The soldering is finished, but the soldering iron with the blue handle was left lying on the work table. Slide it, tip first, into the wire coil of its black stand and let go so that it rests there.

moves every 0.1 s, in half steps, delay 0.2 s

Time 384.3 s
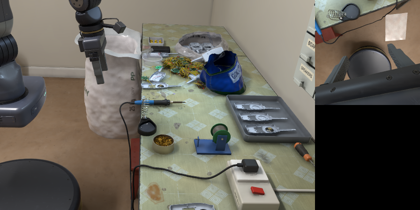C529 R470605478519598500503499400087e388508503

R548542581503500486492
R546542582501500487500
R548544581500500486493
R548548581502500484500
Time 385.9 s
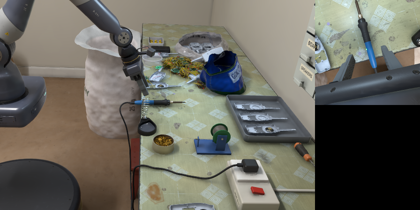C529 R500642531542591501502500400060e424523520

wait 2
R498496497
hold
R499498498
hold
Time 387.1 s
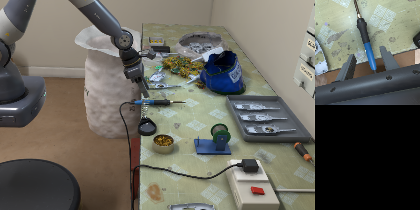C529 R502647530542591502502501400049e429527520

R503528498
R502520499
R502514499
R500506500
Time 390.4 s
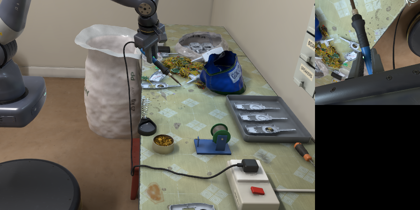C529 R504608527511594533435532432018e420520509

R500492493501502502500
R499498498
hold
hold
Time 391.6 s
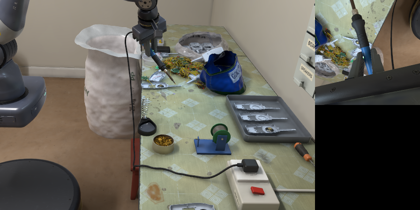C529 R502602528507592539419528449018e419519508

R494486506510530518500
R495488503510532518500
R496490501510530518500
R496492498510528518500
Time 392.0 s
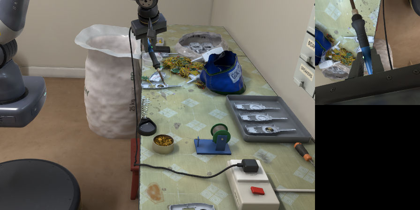C529 R501599529505590544406519471018e418519507

R498496494508528516500
R497498492507528514500
R499502488507526514500
R503508483509522513500
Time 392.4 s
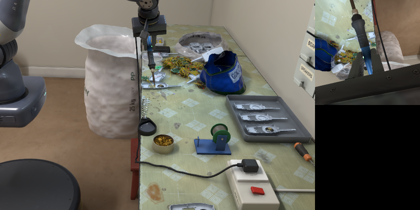C529 R501598529504588548401510490018e419519506

R504522473507516510500
R502532467503512505500
R499536469
R496532473500502500500
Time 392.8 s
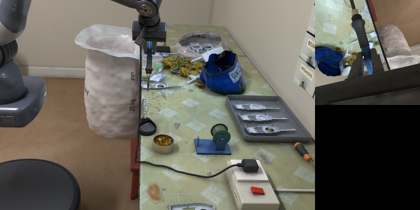C529 R502602524504586552400501505018e421521504

R496530476
R496530476
R498530475
R499528477
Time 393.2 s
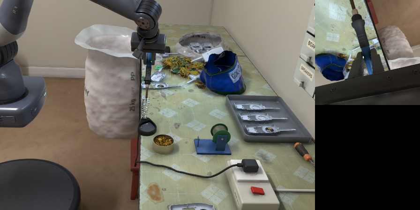C529 R501609519504585552400501507018e423522501

R497528478
R497526478
R497522481
R497518485
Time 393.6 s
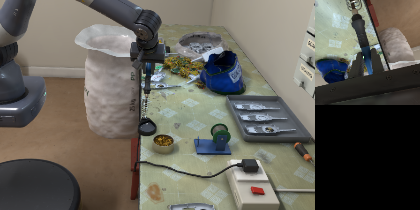C529 R501617513504585552400501507018e427525498

R498512489
R499508491
hold
R499500498500500500500
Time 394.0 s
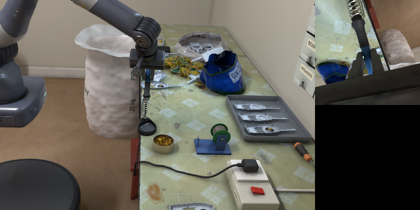C529 R501620511504585552400501507018e428526497

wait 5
R498498501
hold
hold
hold
R497498499500500500522
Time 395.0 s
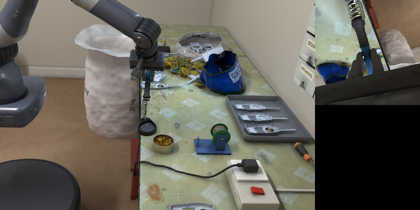C529 R501621511504585552400501507018e428527497

hold
hold
hold
hold
hold
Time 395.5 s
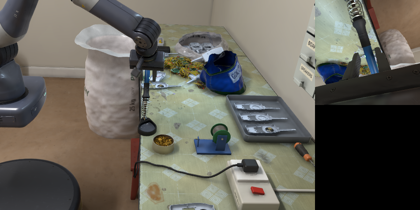C529 R501620511504586552400501507040e428526497

R497490495500500500506
R494476487
R487456477500500500528
R478440471
R470430467500500500539
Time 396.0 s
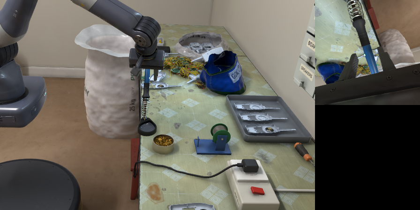C529 R500618509504586552400500507046e427526496

R466426468
R465430470500500500537
R466434475
R469444480
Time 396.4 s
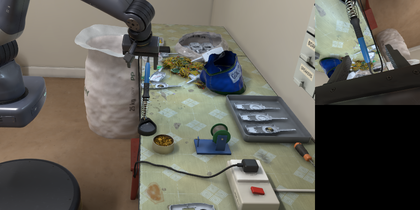C529 R494602502504586552400501507086e416519495

R474454486
R482470491
R492486496
hold
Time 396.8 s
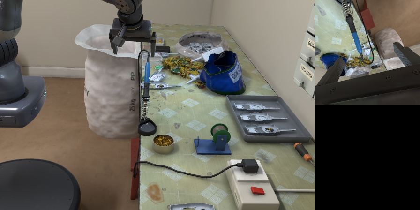C529 R488591498504586551400501508110e409515496

hold
hold
hold
hold
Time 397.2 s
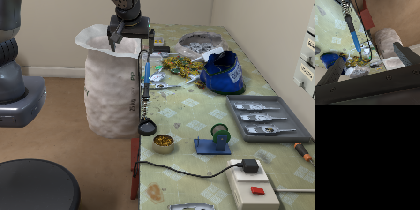C529 R487590498504586552400500508110e409515496

hold
hold
hold
hold
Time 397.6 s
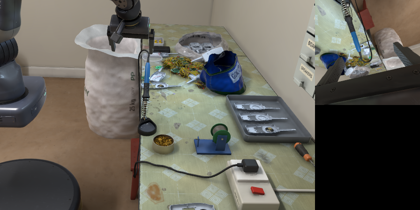C529 R487590498504586552400500507110e409515496

hold
hold
hold
hold
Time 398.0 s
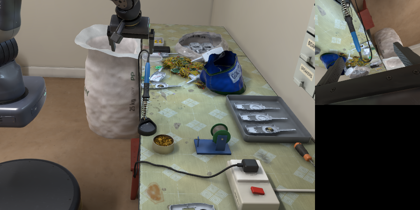C529 R487590498504586552400500507110e409515496

done
